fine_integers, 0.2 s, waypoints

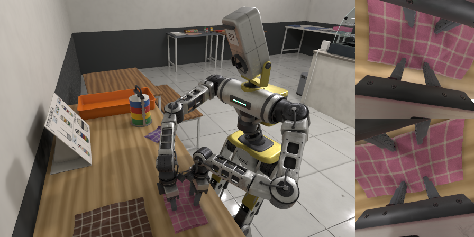R 501 44 20, -10 3 -99, 33 95 0, 45. L 414 75 22, 13 -4 -99, -33 -95 0, 45. Base. Camera 848 592 760, -50 -73 -48, -82 57 0
50074,4358,1988,-5019,-29969,-263,4518,41351,7512,2167,30714,-5165,2151,4538,0,0,0

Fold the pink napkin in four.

50072,4357,1289,-5030,-29985,-276,4518,41350,7512,1367,30716,-5165,2159,4538,-2,-3,1
